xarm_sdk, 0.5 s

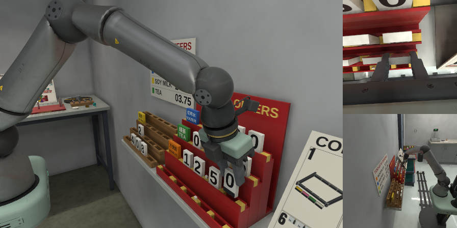R 520 -401 137, 34 0 -94, 1 -100 0, 35. Base. Camera 184 -683 408, 50 82 -28, 85 -52 0
arm.set_servo_cartesian([520.2, -401.4, 137.4, 180.0, -20.1, 0.6])
arm.set_gripper_position(270)
base.move(0.0, 0.0, 0.0)

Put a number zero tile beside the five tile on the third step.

arm.set_servo_cartesian([520.2, -402.0, 114.9, 179.9, -20.1, 0.6])
arm.set_gripper_position(200)
base.move(0.0, 0.1, 0.0)
